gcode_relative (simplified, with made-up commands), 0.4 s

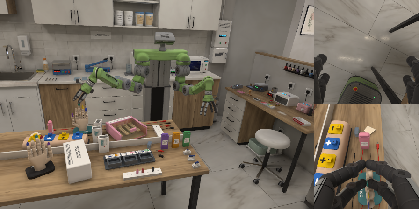R 465 -734 262, 5 -63 -78, -100 -7 -1, 0, tips 19 -8 146, 18 5 146, -18 8 146, -18 -8 146. L 542 282 141, 27 2 -96, 45 -89 10, 126, tips 18 74 147, 18 -74 147, -18 -74 147, -18 74 147. Base. Camera 1971 -525 836, -90 23 -38, 23 97 5

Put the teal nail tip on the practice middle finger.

T1 G91 G1 X0.2 Y0.2 Z-8.0
